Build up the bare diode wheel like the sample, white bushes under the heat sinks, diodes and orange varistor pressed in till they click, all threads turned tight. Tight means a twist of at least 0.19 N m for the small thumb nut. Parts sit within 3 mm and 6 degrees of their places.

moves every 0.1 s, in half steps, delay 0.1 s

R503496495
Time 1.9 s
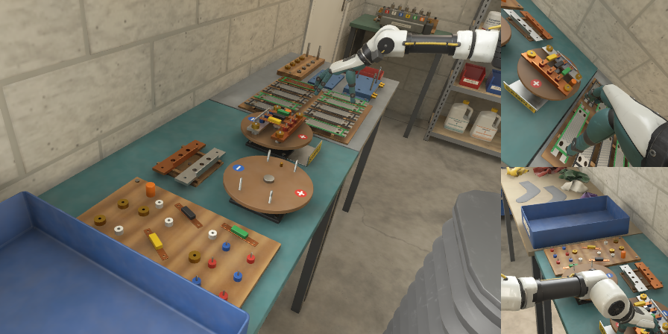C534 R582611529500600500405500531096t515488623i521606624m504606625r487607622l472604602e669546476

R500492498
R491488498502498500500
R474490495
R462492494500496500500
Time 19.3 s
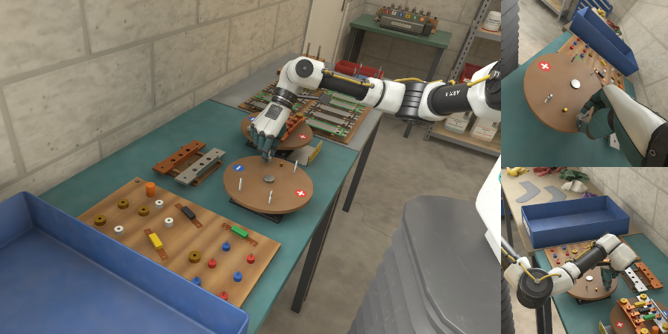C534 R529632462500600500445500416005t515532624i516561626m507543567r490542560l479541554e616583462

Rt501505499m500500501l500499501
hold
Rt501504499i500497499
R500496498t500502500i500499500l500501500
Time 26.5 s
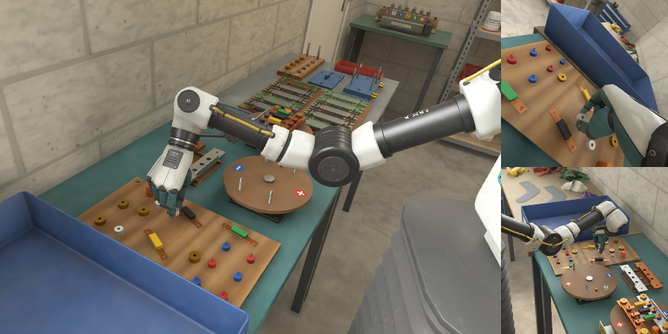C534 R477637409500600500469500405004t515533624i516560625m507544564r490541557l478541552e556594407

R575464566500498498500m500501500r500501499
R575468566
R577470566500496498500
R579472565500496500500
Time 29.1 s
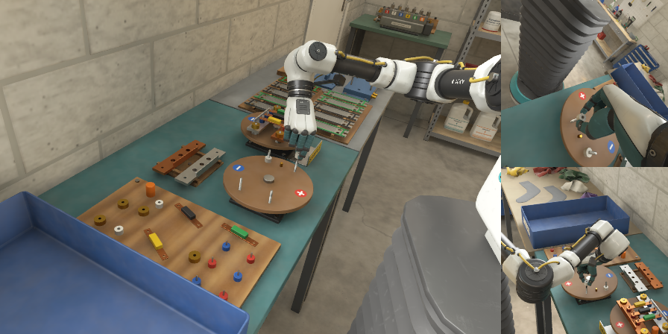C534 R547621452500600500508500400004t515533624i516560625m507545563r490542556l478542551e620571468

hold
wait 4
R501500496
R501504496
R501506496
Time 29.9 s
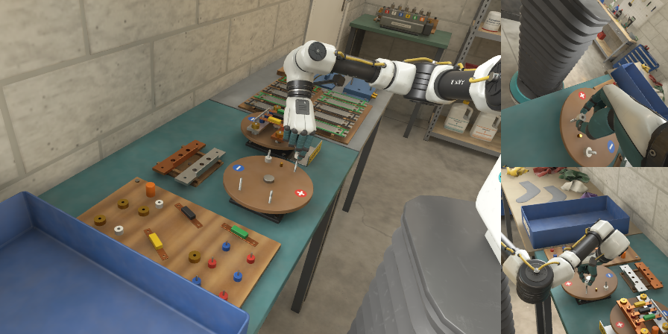C534 R547621452500600500508500400004t515533624i516560625m507545563r490542556l478542551e620572468

R500504498
R500504498
R500504498
R500504498
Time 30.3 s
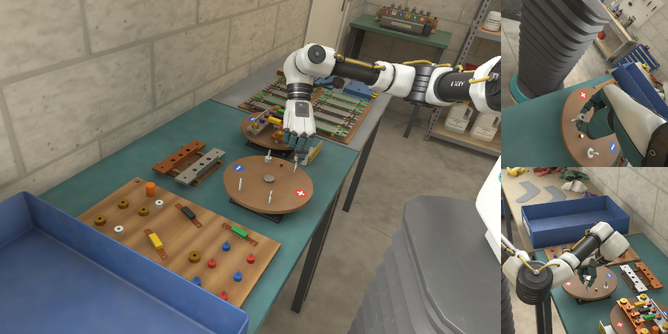C534 R547623452500600500508500400004t515533624i516560625m507545563r490542556l478542551e620573467

R500506498t502509498r499501500
R500506498
R502508498
R502508498
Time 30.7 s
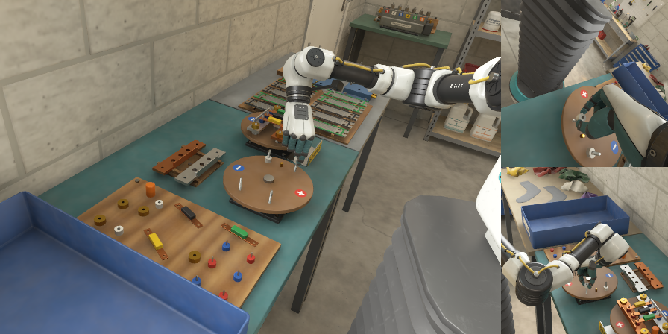C534 R547625452500600500508500400005t516533624i516560625m507545563r490543556l478542551e619575467

R500508498
R500506498
R499506496
R501508496
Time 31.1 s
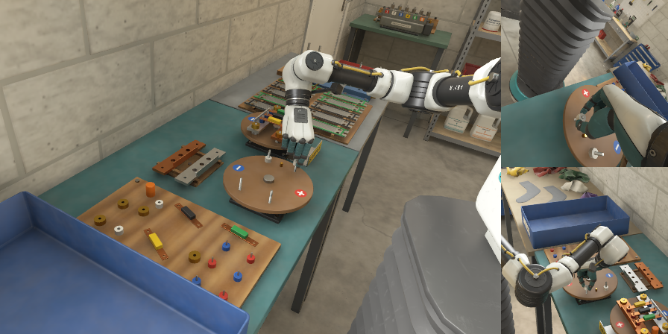C534 R547627452500600500508500400005t516533625i516560625m507545563r490543556l478542551e619577466

R502508498
R500508498
R500508498
R500508498
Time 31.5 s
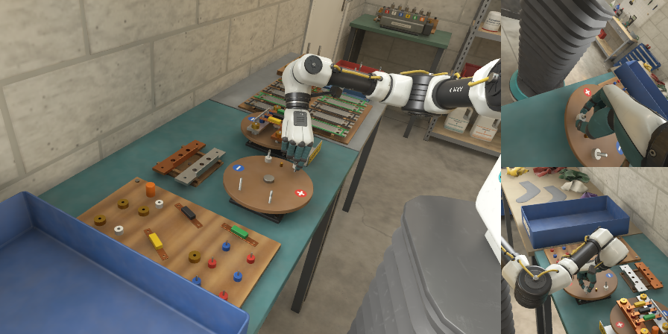C534 R547629452500600500508500400005t516533625i516560625m507545563r490543556l478542551e619579465

R502506498
R500506498
R500508498
R500506498
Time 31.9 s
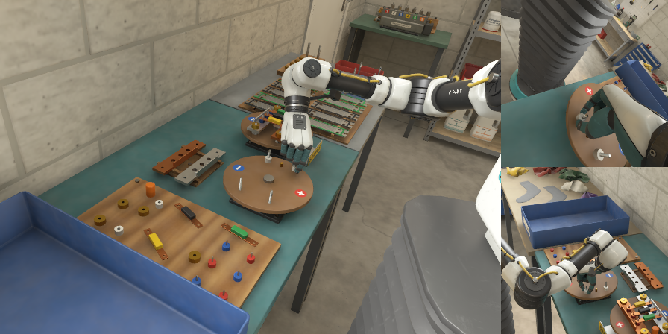C534 R547631452500600500508500400005t516533625i516560625m507545563r490543556l478542551e619581464

hold
hold
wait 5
R500496498i501492498
R500494498t500504499i500496499
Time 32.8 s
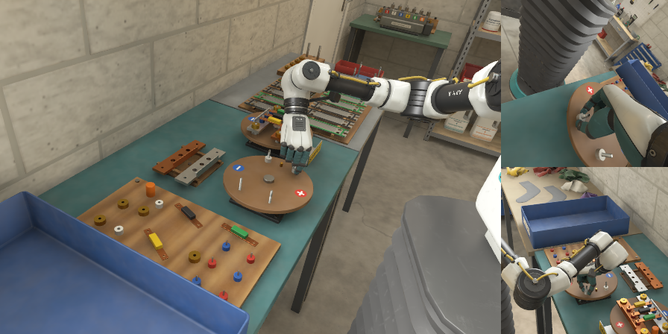C534 R547632452500600500508500400005t516533625i516560625m507545563r490543556l478542551e619582463

R500492498t500499500i500501500
R502488498t500497500i500502500
R502476498t500495500i500504500
R497464496500502500500t500494500i500506500m500500502r500498502l500499501
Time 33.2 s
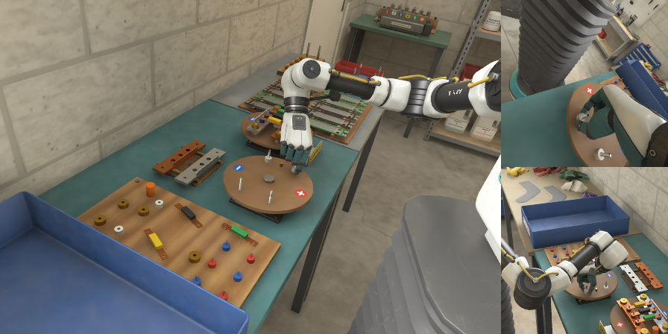C534 R547631452500600500508500400007t516531625i515562626m507545563r490543556l478542551e619581464

R477450488500512500500t500496500m500498507r500499504l501498505
R453444479500526500500m500499504r501497505l501499504
R424458467500544500500m500498505r500499506l501498504
R404480459500558500500m500498504l500499504
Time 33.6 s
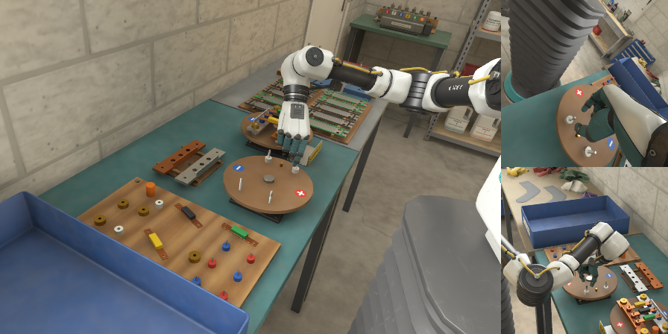C534 R542622450500600500499500400014t515526625i515568626m507544568r490541560l478540554e617578465

R393494455500564500500r500501503l500500504
R393502455502564500500m499500502r500500502
R392506453502564502500m499501502r500500502
R393510455500564502500
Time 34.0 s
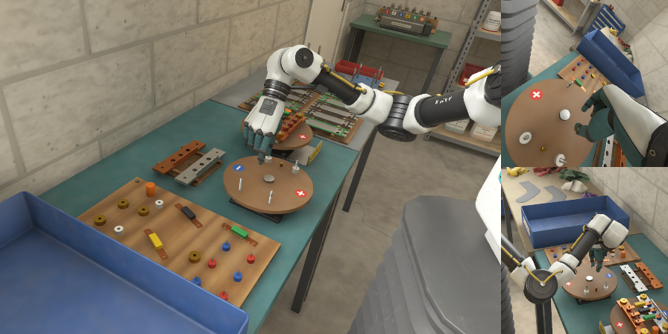C534 R521620442501600500457500410014t515526625i515568626m507542572r490540565l478539559e604593454

R393514455500564502500
R395516456502564502500m500501501
R395520454502564500500m500501501
R395522454502562500500
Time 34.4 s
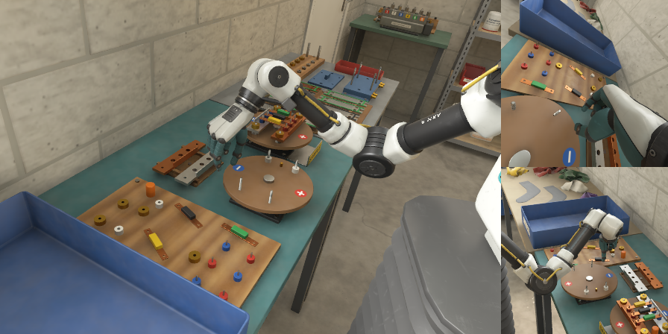C534 R499623433500600499421499438014t515526625i516568626m506543573r490540566l478539559e586606432

R397526456502562502500
R399528458504562501500
R410534459504556501500
R421538463502548502500
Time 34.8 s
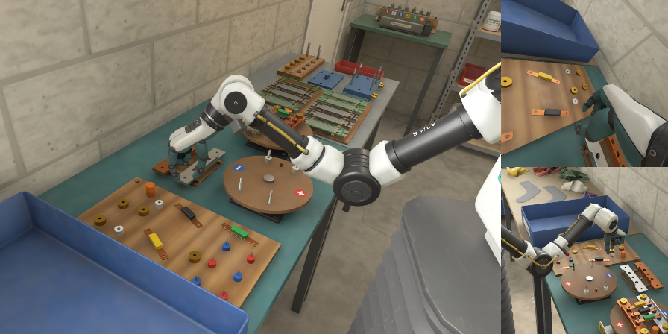C534 R476628425500600499402500478015t515526625i516568626m506543574r490540566l478539559e570607408

R446538474502534502500
R472532485502520502500
R491522494
R500512498502502500500
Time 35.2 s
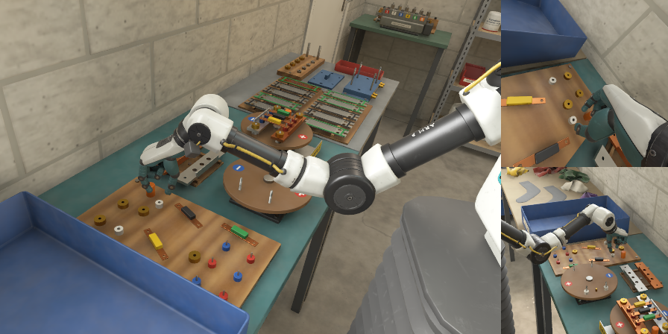C534 R464636420500600499400500504015t515526625i516568626m506543574r490540566l478539559e562603397

R502504500
hold
hold
hold
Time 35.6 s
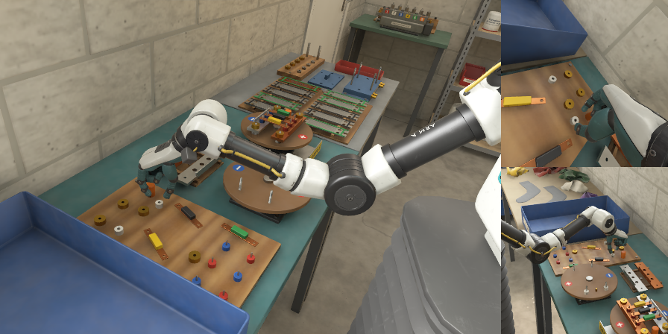C534 R463638420500600500400500505015t515526625i516568626m506543574r490540566l478539559e562602397

hold
hold
R504496497
hold
R504496497
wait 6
R504510497
R505522495
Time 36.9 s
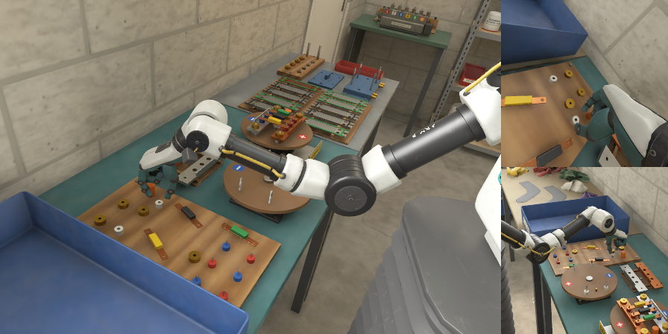C534 R464638420500600500400500505015t515526625i516568626m506543574r490540566l478539559e563603397

R507524494
R503514495
R502510498
R502506498
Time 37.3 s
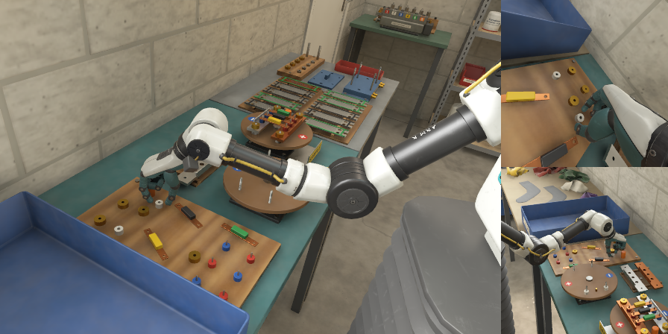C534 R464643419500600500400500505015t515526625i516568626m506543574r490540566l478539559e564604396

hold
hold
hold
Rt500506500i500494500
R502498498
